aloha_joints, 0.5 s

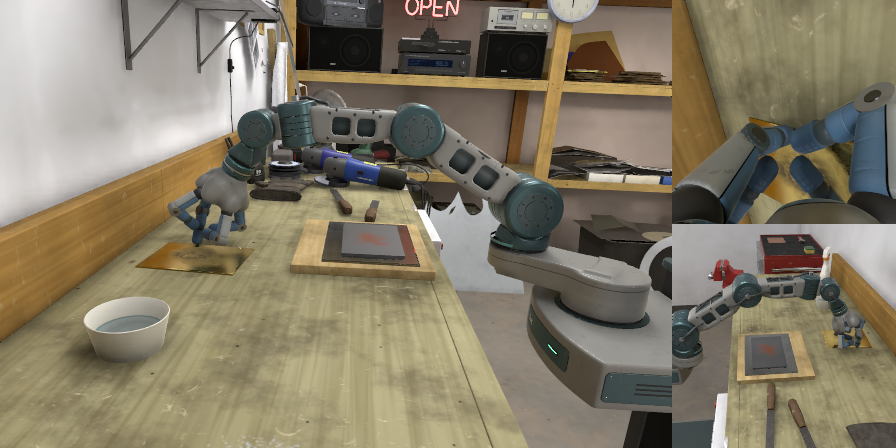R joints 39 -42 52 47 8 51 -132, 834 -98 19, 50 -6 -86, -52 78 -35, 0, tips 0 3 156, 21 0 124, 0 21 125, -21 0 124. Torso joints 520. Camera 528 844 337, 3 -96 -28, -100 -4 4
[0.674, -0.737, 0.901, 0.828, 0.148, 0.888, -2.306, 0.00, 0.000, 0.003, 0.156, 0.021, 0.000, 0.124, 0.000, 0.021, 0.125, -0.021, 0.000, 0.124, 0.520]

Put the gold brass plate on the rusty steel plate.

[0.585, -0.722, 0.924, 0.802, 0.143, 0.878, -2.312, 0.00, 0.000, 0.004, 0.156, 0.021, 0.000, 0.125, 0.000, 0.021, 0.124, -0.021, 0.000, 0.125, 0.520]
